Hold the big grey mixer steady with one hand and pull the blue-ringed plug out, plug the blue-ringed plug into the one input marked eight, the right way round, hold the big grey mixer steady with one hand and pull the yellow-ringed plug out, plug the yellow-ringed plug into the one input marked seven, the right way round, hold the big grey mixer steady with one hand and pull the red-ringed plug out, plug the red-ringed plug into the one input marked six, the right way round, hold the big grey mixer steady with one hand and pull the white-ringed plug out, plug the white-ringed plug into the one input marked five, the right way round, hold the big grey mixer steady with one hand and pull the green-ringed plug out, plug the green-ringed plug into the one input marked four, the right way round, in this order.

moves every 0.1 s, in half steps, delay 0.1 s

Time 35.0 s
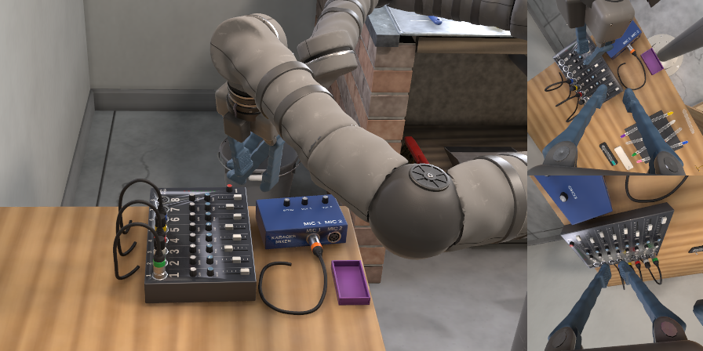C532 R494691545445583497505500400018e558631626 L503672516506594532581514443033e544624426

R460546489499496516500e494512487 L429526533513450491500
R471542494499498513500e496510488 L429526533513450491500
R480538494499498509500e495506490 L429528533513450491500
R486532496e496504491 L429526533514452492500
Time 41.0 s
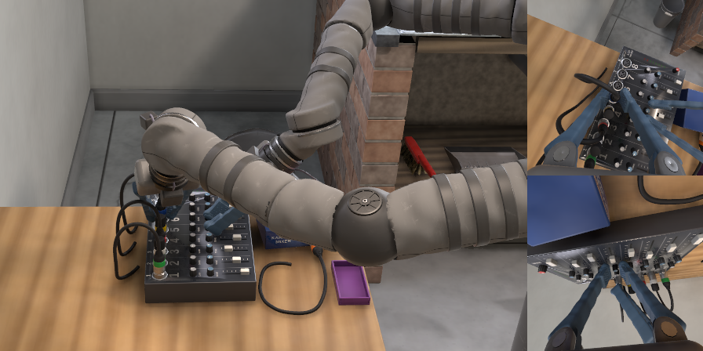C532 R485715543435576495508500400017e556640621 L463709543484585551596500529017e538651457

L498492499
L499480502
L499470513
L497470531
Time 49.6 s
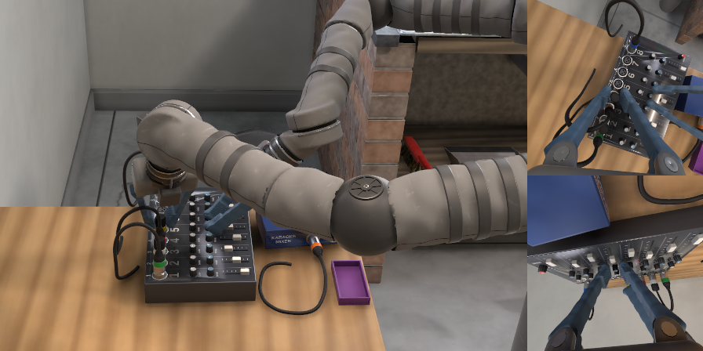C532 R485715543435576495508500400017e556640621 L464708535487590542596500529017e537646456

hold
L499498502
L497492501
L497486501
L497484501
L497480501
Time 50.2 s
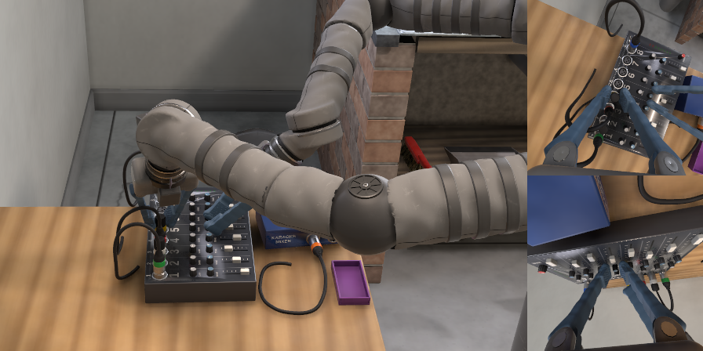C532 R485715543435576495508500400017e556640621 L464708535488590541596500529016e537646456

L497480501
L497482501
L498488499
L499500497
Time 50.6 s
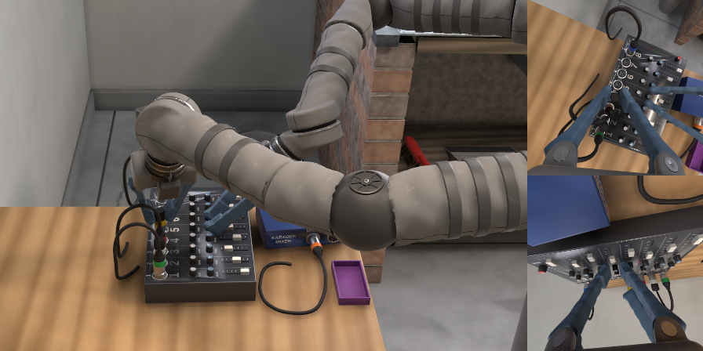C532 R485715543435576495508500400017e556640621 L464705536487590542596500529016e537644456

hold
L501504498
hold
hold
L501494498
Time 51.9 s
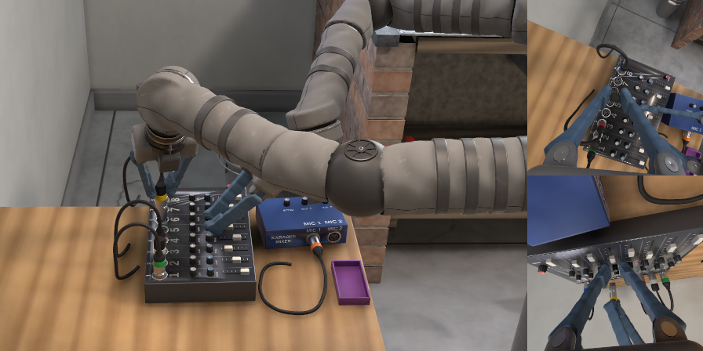C532 R485715543435576495508500400017e556640621 L463701550488590542596499529016e536641469

L493520548
L497516524
L498510511
hold
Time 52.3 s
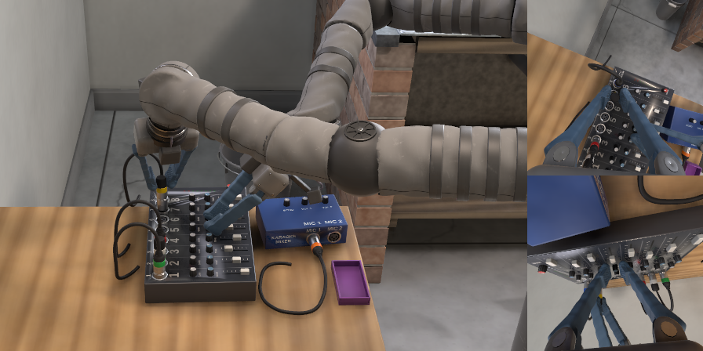C532 R485715543435576495508500400017e556640621 L462703558487590542596500529016e537641481

hold
hold
L499502502
L498504503
L496508502
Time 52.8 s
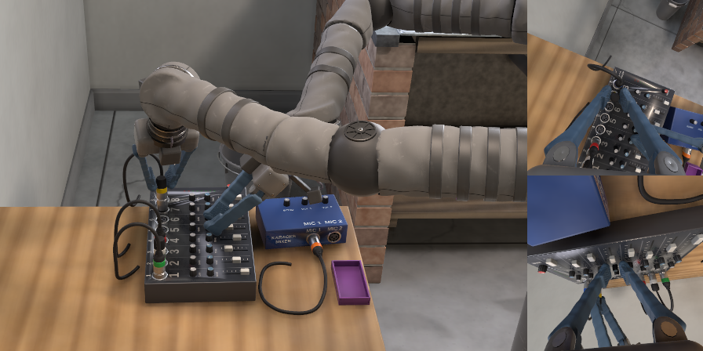C532 R485715543435576495508500400017e556640621 L462704559487590542596500529016e537641482

L496510502
L497512501
L498512499
L498512499
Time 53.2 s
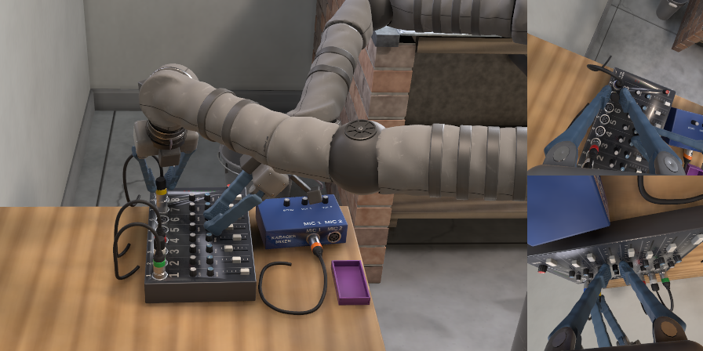C532 R485715543435576495508500400017e556640621 L462705559487590542596500529016e538642483

hold
hold
hold
L499510497
L501516498
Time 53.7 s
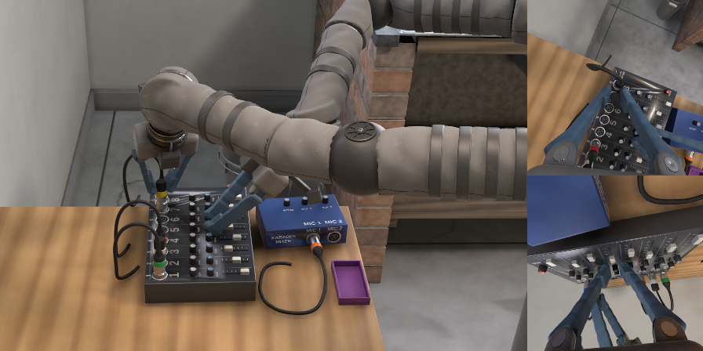C532 R485715543435576495508500400017e556640621 L462706559487590542596500529016e538642483

L502524497
L502530497
L502534497
L502536497
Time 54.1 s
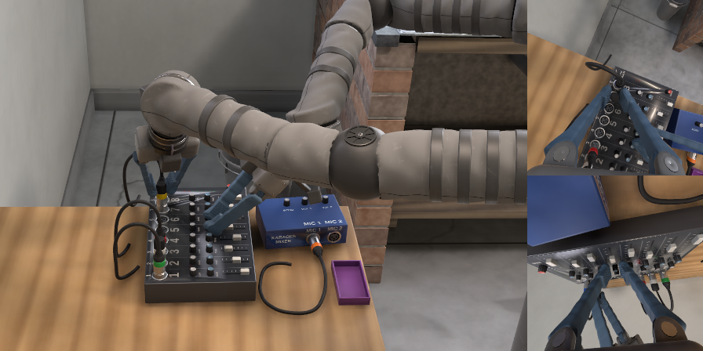C532 R485715543435576495508500400017e556640621 L462707559487590542596501529016e538643482

L501534498
hold
hold
R500520500
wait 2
L500512500
L498498499
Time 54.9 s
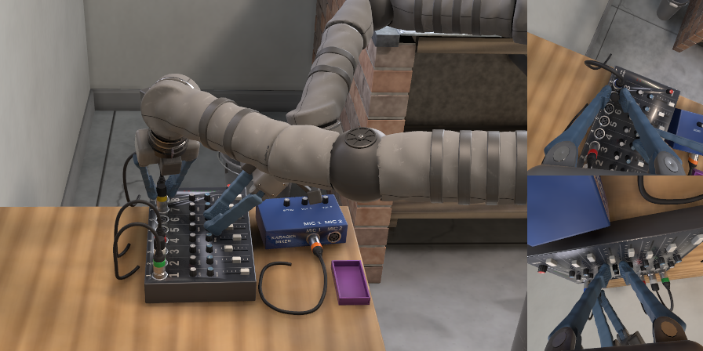C532 R485715543435576495508500400017e556640621 L462708559487590543596501529016e538644482

L498496499
hold
L499494502
hold
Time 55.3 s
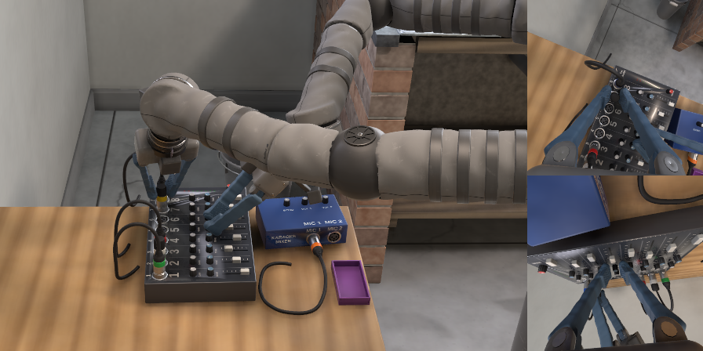C532 R485715543435576495508500400017e556640621 L462708559487590542596500529016e538644483

R500518500
hold
L498500499
hold
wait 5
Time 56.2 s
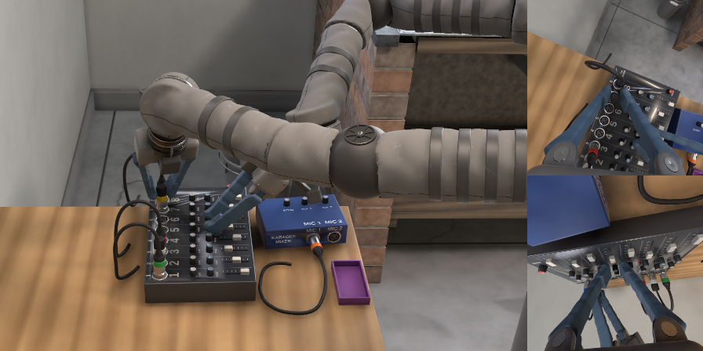C532 R485715543435576495508500400017e556640621 L462708559487590542596500529016e538643483

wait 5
L500502500500500500516
hold
hold
hold
L498500499
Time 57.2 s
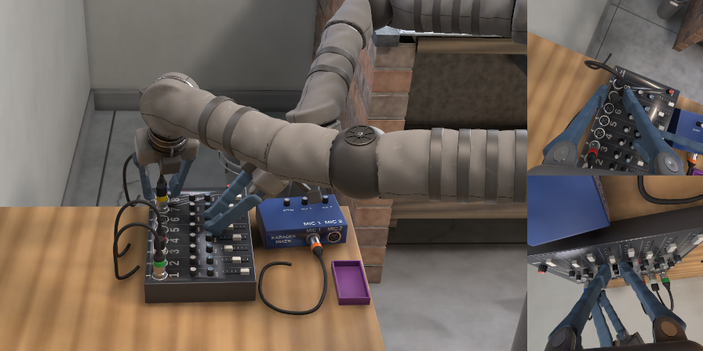C532 R485715543435576495508500400017e556640621 L462708559487590542596500529033e538644483

L501486491
L504470479
L507448455
L508432434500502500500
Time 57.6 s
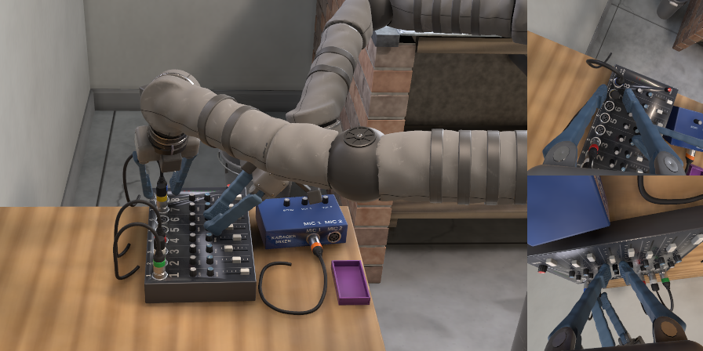C532 R485715543435576495508500400017e556640621 L463706557487590542596500529033e537643480

L509422414
L508420401501504498500
L506430388
L507446379
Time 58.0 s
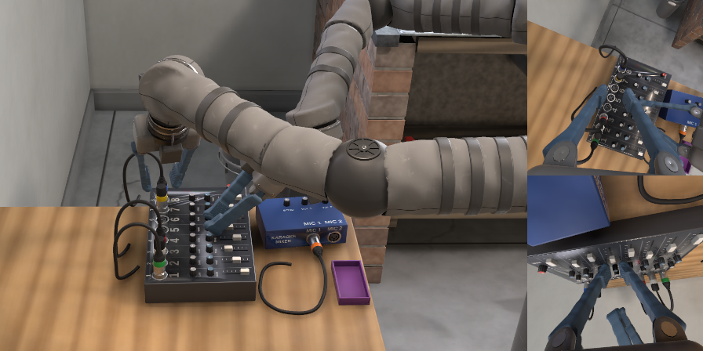C532 R485715543435576495508500400017e556640621 L464693543487590542596501528033e536638464

L508468378501504498500
L510490386
L508522413
L505552447499502497500
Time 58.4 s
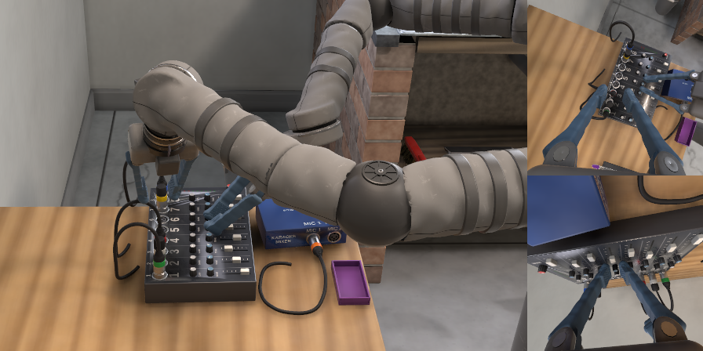C532 R485715543435576495508500400017e556640621 L465688525487590543596501527033e537635446

L501582487
L498600515
L494600532
L495592537
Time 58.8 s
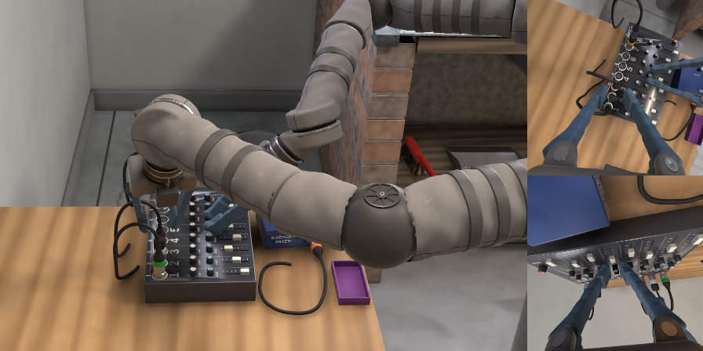C532 R485715543435576495508500400017e556640621 L466700522489590542597500526033e539640442

L495572530
L498552522
L497530512
hold
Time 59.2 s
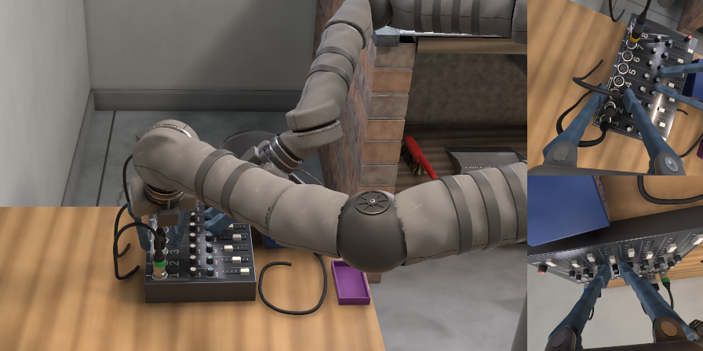C532 R485715543435576495508500400017e556640621 L465712527489590542597500526033e538647449

hold
hold
L499502502
hold
L500502500500500500467
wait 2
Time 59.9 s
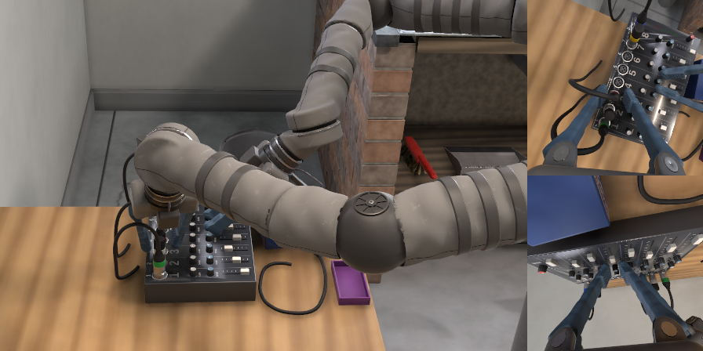C532 R485715543435576495508500400017e556640621 L465713527489590542597500526033e538647449

hold
hold
hold
L497498501
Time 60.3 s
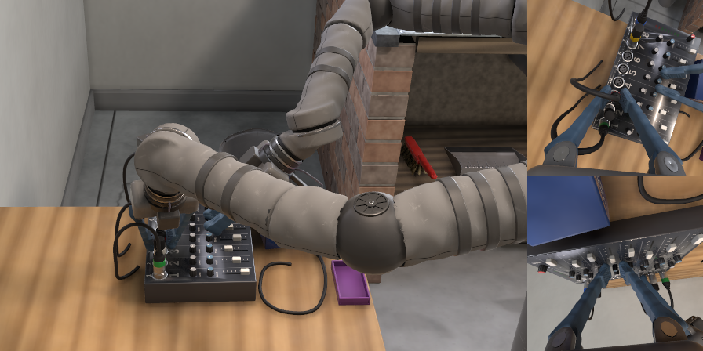C532 R485715543435576495508500400017e556640621 L465713527489590542597500526017e538647449

L497492501
L496486500
L496482500
L496480500
L496480500
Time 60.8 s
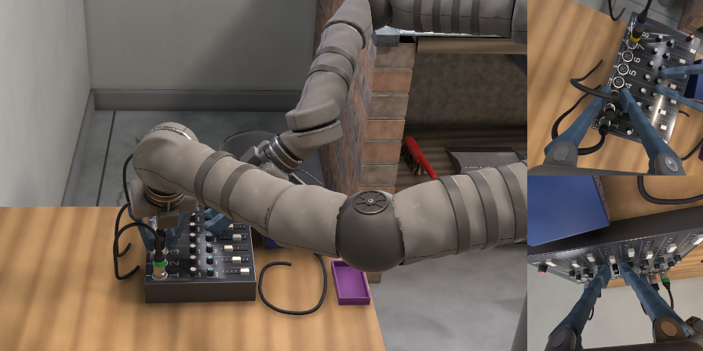C532 R485715543435576495508500400017e556640621 L465712527489590542597499526017e538647449

L497482501
hold
L498492499
L498500499
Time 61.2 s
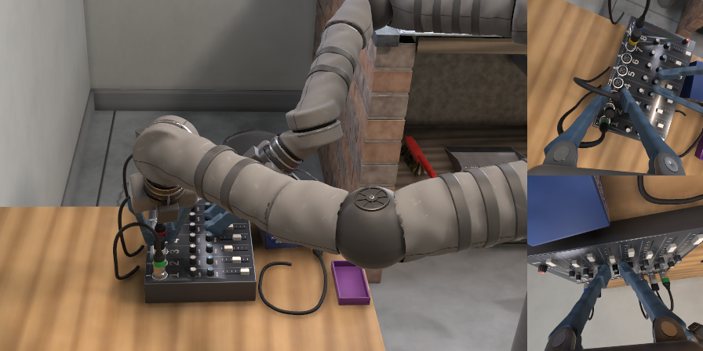C532 R485715543435576495508500400017e556640621 L465710527489590542597499526017e538646449

L498500499
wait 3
L498490499
L499478502
L498470515
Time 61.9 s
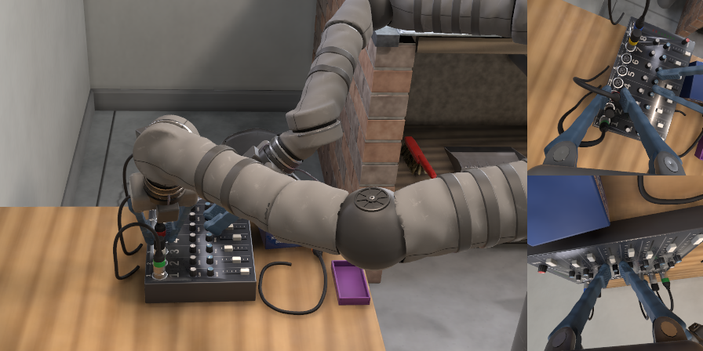C532 R485715543435576495508500400017e556640621 L465709527489590542597500526017e538646449

L496472533
L494482565
L492492592
L491504605
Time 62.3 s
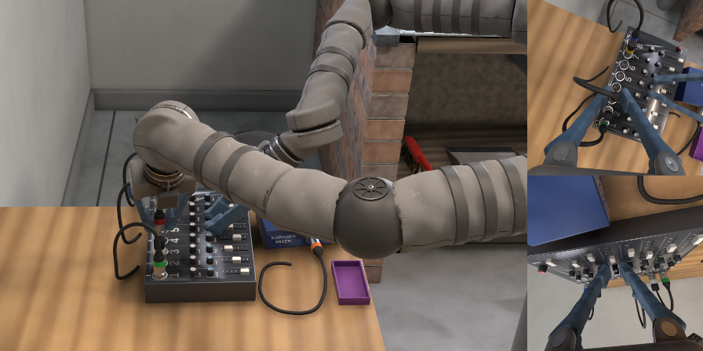C532 R485715543435576495508500400017e556640621 L464705531489590542597500526017e537643452

L491512601
L493518576
L495520549
L496518526
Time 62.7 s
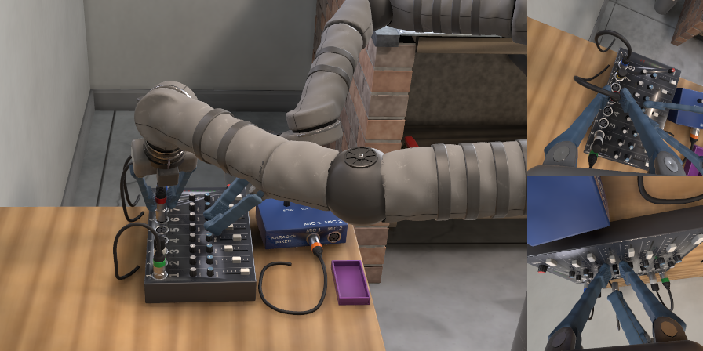C532 R485715543435576495508500400017e556640621 L463706547489590542597499526017e536643468

hold
L498504503
hold
hold
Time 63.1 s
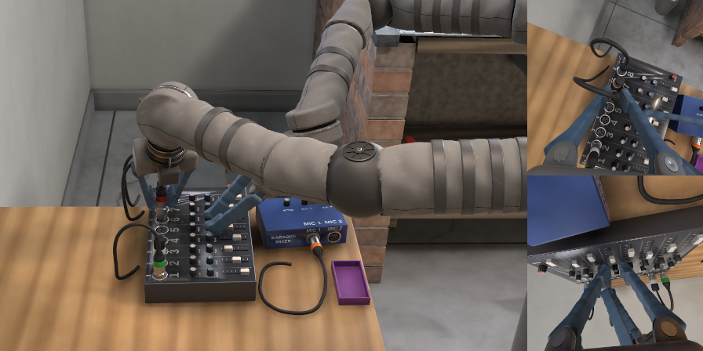C532 R485715543435576495508500400017e556640621 L463708550489590542597500526017e537644472

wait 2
L497504501
L499506502
L499510502
L500512500
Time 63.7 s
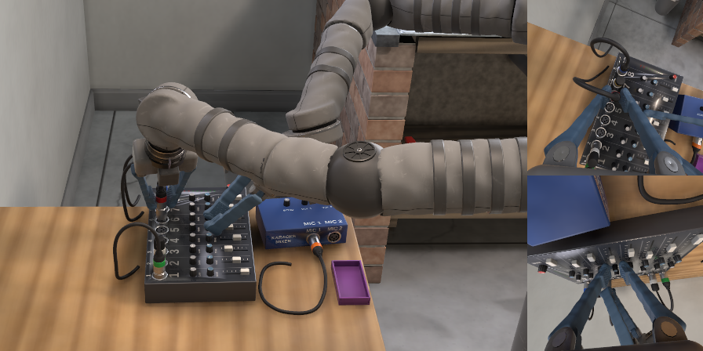C532 R485715543435576495508500400017e556640621 L463708550489590542597500526017e537644472

L498514499
L498514499
hold
hold
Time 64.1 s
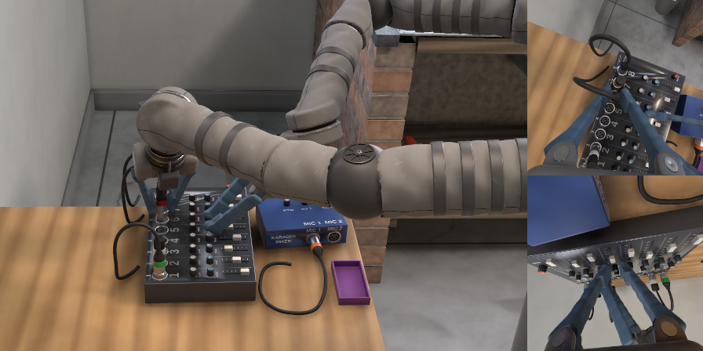C532 R485715543435576495508500400017e556640621 L463710550489590542597499526017e537645473

hold
L498508499
L498516499
L499524497
L501530498
